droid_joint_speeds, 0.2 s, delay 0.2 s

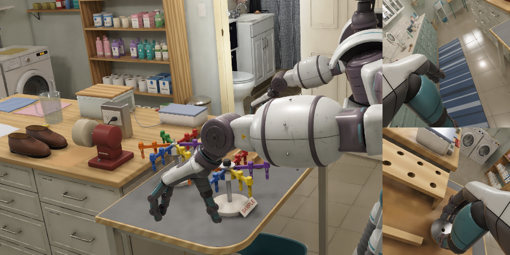R joints 4 73 -9 79 66 -37 20, 555 -772 48, -1 5 -100, 93 -36 -3, 32, tips 22 30 153, 34 80 154, 9 86 155. L joints 84 113 -80 123 84 -46 15, 423 601 336, 0 0 -100, -100 0 0, 119, tips 21 14 152, 30 -130 154, 6 -130 154. Torso joints 554. Base. Camera 2 1582 952, 35 -87 -35, -94 -33 -9

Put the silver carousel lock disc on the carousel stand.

[-0.06, 0.07, 0.04, 0.05, 0.03, -0.01, 0.04, 0.85, 0.000, 0.000, 0.000, 0.000, 0.000, 0.000, 0.000, 0.000, 0.000, 0.00, 0.00, 0.00, 0.00, 0.00, 0.00, 0.00, 0.00, 0.000, 0.000, 0.000, 0.000, 0.000, 0.000, 0.000, 0.000, 0.000, 0.000, 0.000, 0.000, 0.00]
